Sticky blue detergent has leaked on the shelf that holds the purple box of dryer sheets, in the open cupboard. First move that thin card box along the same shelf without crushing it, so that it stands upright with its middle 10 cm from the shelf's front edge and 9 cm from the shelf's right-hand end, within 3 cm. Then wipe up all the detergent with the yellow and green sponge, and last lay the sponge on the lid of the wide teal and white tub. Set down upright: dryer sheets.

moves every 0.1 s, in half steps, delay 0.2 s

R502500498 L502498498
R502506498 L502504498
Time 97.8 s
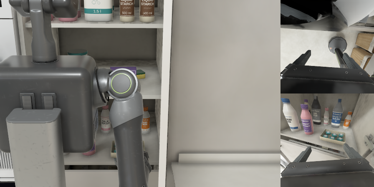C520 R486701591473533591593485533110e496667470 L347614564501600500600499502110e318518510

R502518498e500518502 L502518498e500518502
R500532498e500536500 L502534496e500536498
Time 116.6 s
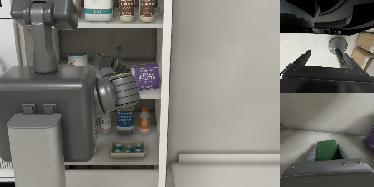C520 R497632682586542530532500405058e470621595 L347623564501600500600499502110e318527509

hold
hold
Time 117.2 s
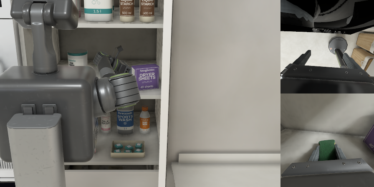C520 R498632682586542530532500405048e470621595 L347623564501600500600499502110e318527509

hold
hold
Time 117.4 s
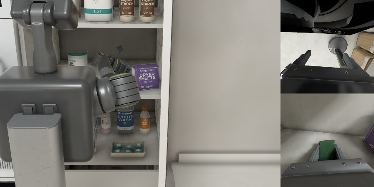C520 R498632682586542529532500405048e470621595 L347623564501600500600499502110e318527509

hold
R497482492500498500500
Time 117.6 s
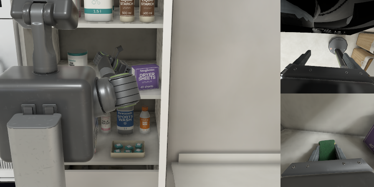C520 R498632682586542529532500405048e470621595 L347623564501600500600499502110e318527509

R489464489498496502500
R472456481497488506500
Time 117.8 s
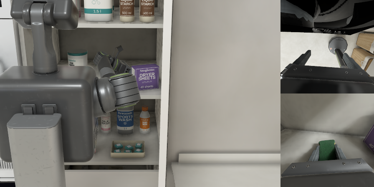C520 R497631681586542530533500406047e470621595 L347623564501600500600499502110e318527509

R454456469495480509500
R441458458493474513500
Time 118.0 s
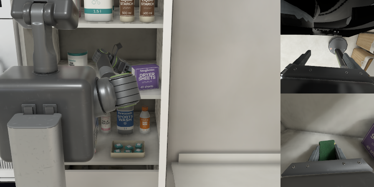C520 R494626680583545533537500407047e469623594 L347623564501600500600499502110e318527509

R437458455493470513500
R451472457497468508500
